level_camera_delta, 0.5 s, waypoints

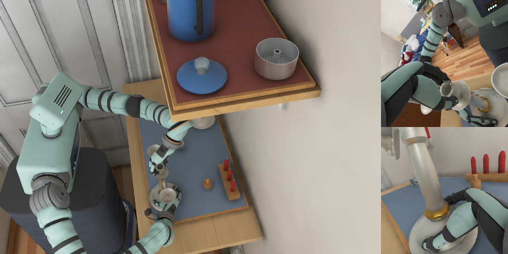R -134 1238 650, -45 49 75, 83 -9 55, 81, tips 14 -7 103, 20 89 104, 5 90 105. L -134 1034 653, 0 100 -1, 72 1 69, 28, tips 14 -19 104, 21 -60 105, 5 -60 105. Base. Camera 1273, -2 78 63, 100 3 0

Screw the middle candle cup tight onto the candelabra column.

R500505500498500501489t496502500i500499501m495487502 L500501501501389500509t499505500i500496500m500496500 B500500500
